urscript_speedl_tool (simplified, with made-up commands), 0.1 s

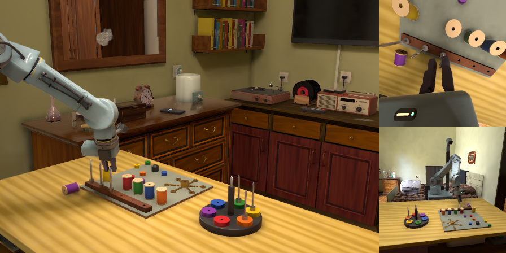R -231 429 1174, 6 94 33, 99 -1 -15, 13. Base. Camera 527, 0 25 97, 100 -1 0

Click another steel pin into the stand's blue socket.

speedl(in_tool([-0.018, -0.015, 0.027, 0.00, 0.00, 0.00]), a=5)
rq_move(209)
set_base([0.000, 0.000, 0.00])
